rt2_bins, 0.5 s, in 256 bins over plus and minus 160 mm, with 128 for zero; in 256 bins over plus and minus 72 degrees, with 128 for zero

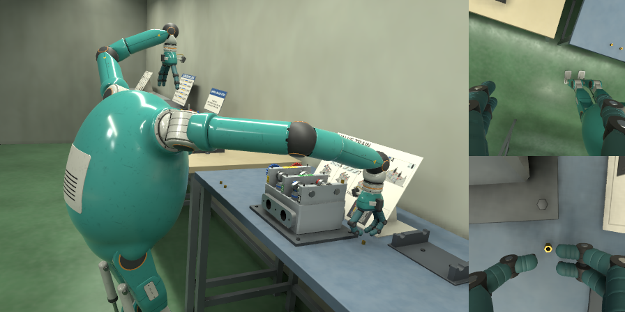R 490 -571 892, 0 0 -100, 97 -24 0, 20, tips 0 -19 129, 12 18 130, -12 18 130. L 337 430 1256, 0 0 -100, 0 -100 0, 126, tips 0 75 145, 12 -74 147, -12 -74 147. Base. Camera -558 -1203 1400, 61 76 -24, 79 -61 7

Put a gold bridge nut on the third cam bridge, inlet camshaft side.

0 128 129 119 128 128 83 214 128 128 128 128 128 128 128 128 128 128 128 128 128 128 128 0 128 128 128 128 128 128 128 128 128 128 128 128
